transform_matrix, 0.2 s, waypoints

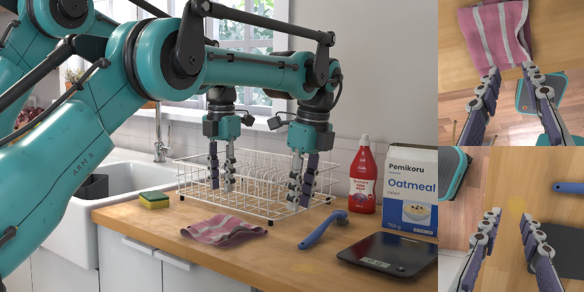R 674 159 1068, -5 14 -99, 95 31 0, 30. L 613 391 1060, 0 0 -100, 34 -94 0, 33. Camera 89 -651 1350, 44 88 -17, 90 -45 0
right matrix: -0.311 0.949 -0.048 0.674 0.939 0.315 0.137 0.159 0.145 -0.003 -0.989 1.068; gripper: 0.030
left matrix: 0.940 0.341 0.001 0.613 0.341 -0.940 0.000 0.391 0.001 0.000 -1.000 1.060; gripper: 0.033

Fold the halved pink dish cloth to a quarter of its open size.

right matrix: -0.311 0.949 -0.048 0.674 0.939 0.315 0.137 0.160 0.145 -0.003 -0.989 1.068
left matrix: 0.940 0.341 -0.001 0.613 0.341 -0.940 0.001 0.394 0.000 -0.001 -1.000 1.049; gripper: 0.030
